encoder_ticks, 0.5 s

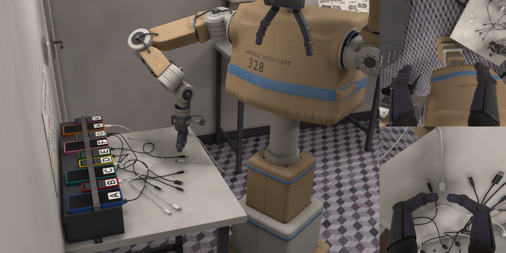R joints 67 57 -111 134 -69 -39 132, 183 -326 59, 2 -3 -100, 86 51 0, 15, tips 0 -16 130, 0 15 131. L joints 169 6 -117 94 -74 77 -102, 255 124 559, 0 0 -100, 0 -100 0, 126, tips 0 75 146, 0 -74 147. Torso joints 617. Base. Camera 1204 715 870, -64 -63 -44, -69 72 -2
2811,2694,780,3575,1264,1606,3555,15,0,-16,130,0,15,131,3976,2120,713,3119,1205,2925,893,126,0,75,146,0,-74,147,617,0,0,2048

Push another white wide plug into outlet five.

2788,2688,778,3559,1286,1587,3536,15,0,-16,131,0,15,131,3976,2120,714,3119,1205,2924,893,126,0,75,146,0,-74,147,617,0,0,2048
